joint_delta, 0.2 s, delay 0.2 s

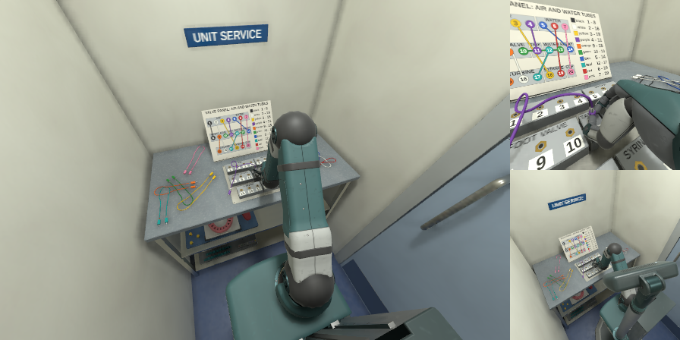R joints 10 39 125 -39 51, 622 -64 42, 52 38 -76, 66 -75 7, 2, tips 20 34 107, 19 56 108, 6 45 63. Torso joints 639. Base. Head -19 47. Camera 14 148 741, 65 -22 -73, -32 -95 0

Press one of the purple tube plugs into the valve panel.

R501518495492499498t501523485i505479485m500500500 B500500500
